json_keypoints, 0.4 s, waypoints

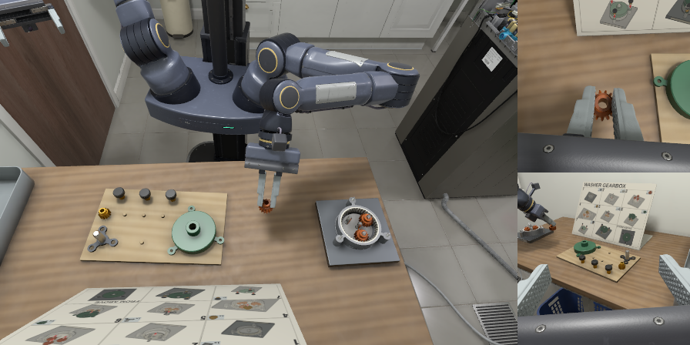R 230 -391 1132, 74 66 -12, 67 -74 4, 110. L 525 208 980, 66 -1 -75, -1 -100 0, 17. Base. Camera 842 196 1543, -57 -2 -82, -10 99 5
{"right": {"points": [140.4, -470.2, 1146.3, 186.3, -342.9, 1129.2, 272.9, -439.6, 1135.0]}, "left": {"points": [446.8, 208.8, 1070.7, 525.3, 189.1, 980.1, 525.7, 226.0, 980.0]}, "base": [0.0, 0.0, 0.000]}

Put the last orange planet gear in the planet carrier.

{"right": {"points": [140.1, -470.0, 1146.5, 186.1, -342.6, 1129.3, 272.6, -439.5, 1135.2]}, "left": {"points": [437.6, 341.4, 1074.7, 516.5, 348.3, 984.1, 512.4, 367.8, 984.1]}}
